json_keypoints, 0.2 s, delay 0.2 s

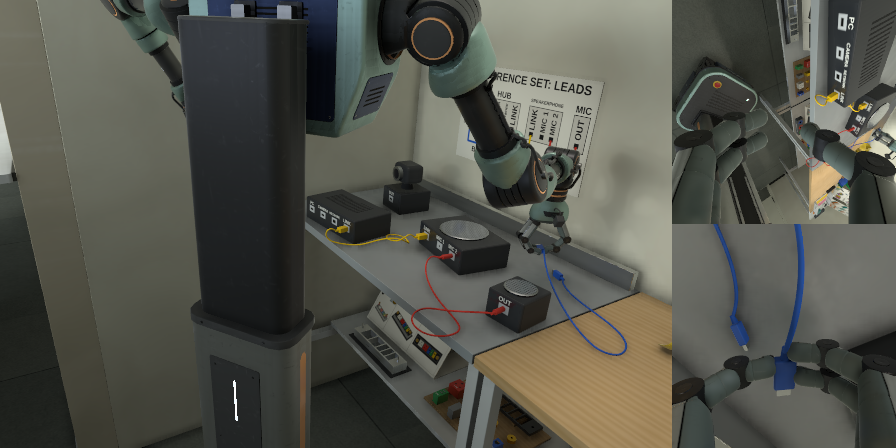R 520 -428 67, 1 1 -100, -40 91 1, 9, tips 0 -14 128, 12 10 129, -12 14 130. L 375 346 178, 13 -57 -81, 59 -62 52, 30, tips 0 24 146, 12 -23 147, -12 -23 147. Base. Camera -731 -450 608, 83 39 -39, 44 -90 3
{"right": {"points": [519.2, -429.5, 187.0, 525.9, -441.8, 66.9, 514.1, -415.0, 67.1], "thumb": [0.0, -14.1, 128.4], "index": [11.5, 10.3, 129.4], "middle": [-11.5, 14.3, 129.7]}, "left": {"points": [359.7, 414.4, 275.2, 389.6, 331.1, 190.5, 360.4, 361.8, 164.6], "thumb": [0.0, 23.9, 145.6], "index": [11.5, -22.8, 146.8], "middle": [-11.5, -22.8, 146.8]}, "base": [0.0, 0.0, 0.000]}

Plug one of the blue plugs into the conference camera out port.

{"right": {"points": [510.9, -428.3, 272.8, 511.9, -438.1, 152.7, 510.4, -418.2, 152.8], "thumb": [0.0, -2.1, 120.8], "index": [11.5, -0.1, 123.8], "middle": [-11.5, 3.4, 124.0]}, "left": {"points": [359.4, 414.2, 275.3, 389.4, 330.6, 190.8, 360.0, 361.7, 164.5], "thumb": [0.0, 24.4, 146.0], "index": [11.5, -23.1, 146.9], "middle": [-11.5, -23.1, 146.9]}, "base": [0.1, -0.1, 0.000]}
